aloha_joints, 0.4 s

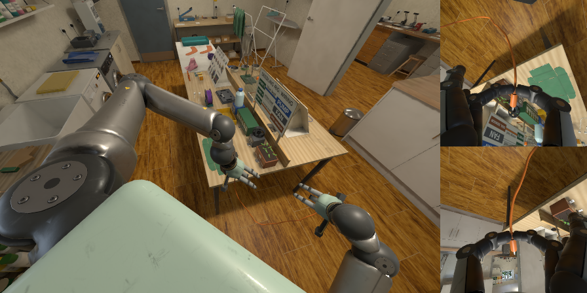R joints -5 -2 3 132 -56 -93 -36, 486 -189 261, 57 -5 -82, 5 100 -3, 1, tips 0 -13 129, 23 93 136, 0 6 131, -23 93 136. L joints 84 47 -100 135 -73 -29 92, 413 146 262, 29 -15 -94, -10 98 -18, 0, tips 0 12 129, 23 -86 141, 0 -6 131, -23 -86 141. Torso joints 915. Base. Camera 115 45 836, 53 34 -78, 53 -85 0
[1.467, 0.819, -1.739, 2.362, -1.271, -0.511, 1.598, 0.00, 0.000, 0.012, 0.129, 0.023, -0.086, 0.141, 0.000, -0.006, 0.131, -0.023, -0.086, 0.141, -0.088, -0.032, 0.049, 2.298, -0.969, -1.626, -0.633, 0.01, 0.000, -0.013, 0.129, 0.023, 0.093, 0.136, 0.000, 0.006, 0.131, -0.023, 0.093, 0.136, 0.915, 0.000, 0.000, 0.000]

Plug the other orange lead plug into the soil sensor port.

[1.467, 0.826, -1.739, 2.363, -1.267, -0.511, 1.592, 0.00, 0.000, 0.008, 0.127, 0.023, -0.086, 0.142, 0.000, 0.001, 0.127, -0.023, -0.086, 0.141, -0.086, -0.030, 0.042, 2.299, -0.970, -1.631, -0.626, 0.00, 0.000, -0.009, 0.127, 0.023, 0.092, 0.137, 0.000, -0.001, 0.127, -0.023, 0.092, 0.137, 0.915, -0.007, 0.012, -0.008]
